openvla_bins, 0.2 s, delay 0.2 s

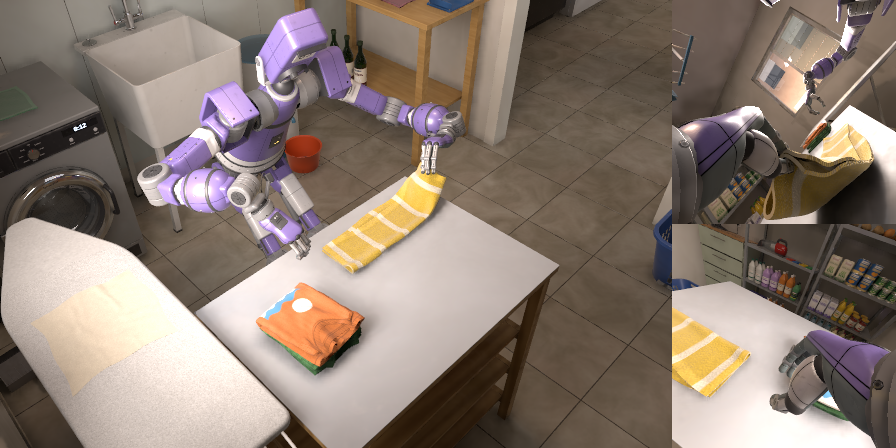R -105 57 1652, 20 58 79, 78 40 -49, 36, tips 15 21 124, 21 72 126, 4 73 125, -12 73 122. L 283 -169 1910, -23 96 -14, 51 24 83, 1, tips 14 -36 125, 21 -52 126, 3 -51 127, -13 -47 122. Base. Camera 2102, -3 -74 -67

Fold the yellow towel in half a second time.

128 128 128 128 128 128 96 128 128 128 128 128 128 128 128 128 128 128 128 116 128 113 139 134 121 0 128 128 128 128 128 128 128 128 128 128 128 128 128 128 128
